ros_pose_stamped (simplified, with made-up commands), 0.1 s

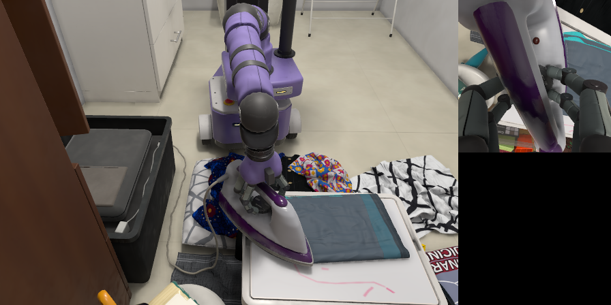R 728 -77 395, 0 7 -100, -27 96 7, 31, tips 19 -23 146, 18 24 146, -18 26 146, -18 -25 146. Camera 1252 -198 1005, -76 6 -65, 10 100 -1
pose: {position: {x: 0.7279, y: -0.0774, z: 0.3953}, orientation: {x: -0.138, y: 0.990, z: 0.037, w: 0.007}}
gripper: {position: 0.0309}
thumb: {thumb_x: 0.0189, thumb_y: -0.0233, thumb_z: 0.1458}
index: {index_x: 0.0184, index_y: 0.0236, index_z: 0.1455}
middle: {middle_x: -0.0184, middle_y: 0.0259, middle_z: 0.1460}
ring: {ring_x: -0.0184, ring_y: -0.0253, ring_z: 0.1461}

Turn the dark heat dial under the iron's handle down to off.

pose: {position: {x: 0.7281, y: -0.0775, z: 0.3940}, orientation: {x: -0.064, y: 0.997, z: 0.037, w: 0.006}}
gripper: {position: 0.0281}
thumb: {thumb_x: 0.0189, thumb_y: -0.0223, thumb_z: 0.1448}
index: {index_x: 0.0184, index_y: 0.0214, index_z: 0.1450}
middle: {middle_x: -0.0184, middle_y: 0.0229, middle_z: 0.1450}
ring: {ring_x: -0.0184, ring_y: -0.0223, ring_z: 0.1451}
